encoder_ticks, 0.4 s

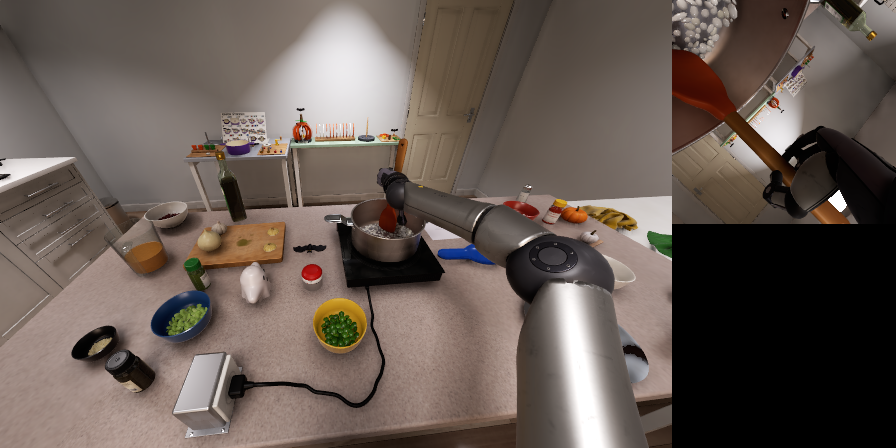R joints 122 31 45 66 -146 -30 13, 762 -262 1180, 67 -72 -18, 73 68 -1, 7, tips 15 25 91, 15 52 91, 5 38 53, -8 37 47. Torso joints 775. Base. Head -6 35. Camera 139 -11 1465, 81 -8 -58, -10 -99 0
3434,2399,2566,2800,388,1704,2194,7,15,25,91,15,52,91,5,38,53,-8,37,47,775,0,0,2048,1983,2450

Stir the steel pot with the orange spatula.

3488,2476,2559,2932,342,1657,2215,0,17,48,78,21,29,73,5,38,53,-8,37,47,775,0,0,2048,1983,2450
